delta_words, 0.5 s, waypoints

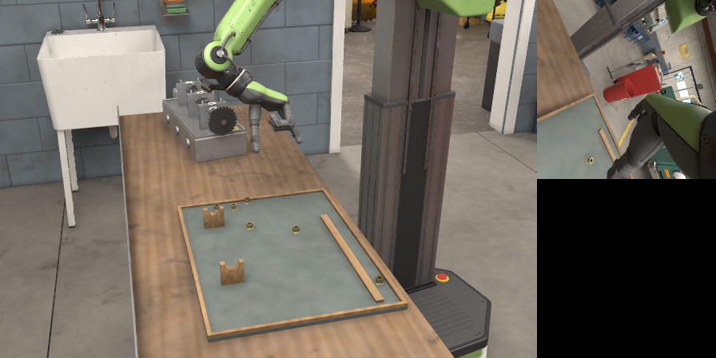R 13 517 1274, 23 87 -44, 89 0 46, 62, tips 15 -5 125, 15 99 126, 6 43 74, -10 40 66. Base. Camera 1562, -1 43 90, 100 1 0

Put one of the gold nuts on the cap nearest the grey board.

R left 1 down 10 near 5 tipaway 5 cw 8 tipleft 2 close 13t500510500i500489500m500500500r500500500
